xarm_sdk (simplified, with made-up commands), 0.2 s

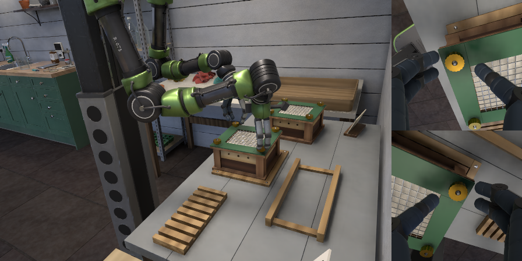R 478 -98 142, 0 0 -100, 28 -96 0, 44, tips 0 -31 145, 12 31 146, -12 30 147. L 363 93 140, 1 0 -100, 83 -56 1, 45, tips 0 32 145, 12 -30 147, -12 -31 146. Base. Camera 564 -938 565, -31 86 -40, 95 30 -10
right.set_servo_cartesian([478.1, -98.0, 142.1, 179.7, -0.2, 16.3])
right.set_gripper_position(300)
right.move_thumb(0.0, -31.2, 145.0)
right.move_index(11.5, 30.6, 146.4)
right.move_middle(-11.5, 30.0, 146.6)
left.set_servo_cartesian([363.3, 92.7, 139.7, 179.7, -0.1, 55.7])
left.set_gripper_position(302)
left.move_thumb(0.0, 31.7, 145.1)
left.move_index(11.5, -29.9, 146.9)
left.move_middle(-11.5, -30.6, 146.5)
base.move(0.0, 0.0, 0.0)

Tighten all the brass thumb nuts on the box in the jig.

right.set_servo_cartesian([476.5, -98.4, 133.3, 180.0, 0.0, 19.9])
right.set_gripper_position(219)
right.move_thumb(0.0, -25.8, 144.5)
right.move_index(11.5, 25.6, 145.9)
right.move_middle(-11.5, 25.0, 146.1)
left.set_servo_cartesian([362.4, 92.3, 129.0, 179.8, 0.4, 55.2])
left.set_gripper_position(213)
left.move_thumb(0.0, 25.7, 144.1)
left.move_index(11.5, -24.3, 145.8)
left.move_middle(-11.5, -25.6, 146.0)
base.move(0.2, -0.1, 0.0)
